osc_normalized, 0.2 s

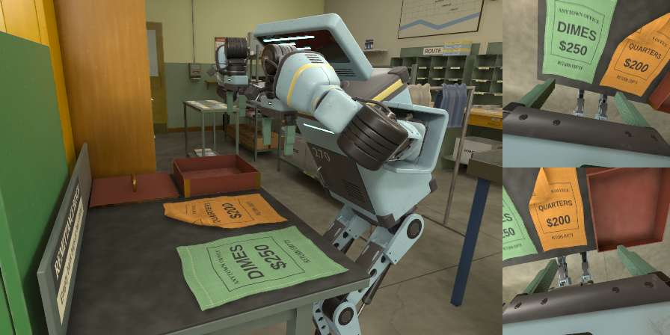R 378 -208 323, 0 0 -100, 0 -100 0, 110. L 404 153 280, 0 0 -100, 0 -100 0, 110. Base. Camera 796 883 468, -39 -88 -29, -92 40 1

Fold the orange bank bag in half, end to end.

[0.000, 0.000, 0.000, 0.000, 0.000, 0.000, -1.00, 0.000, 0.000, 0.000, 0.000, 0.000, 0.000, -1.00, 0.032, 0.138, -0.017]
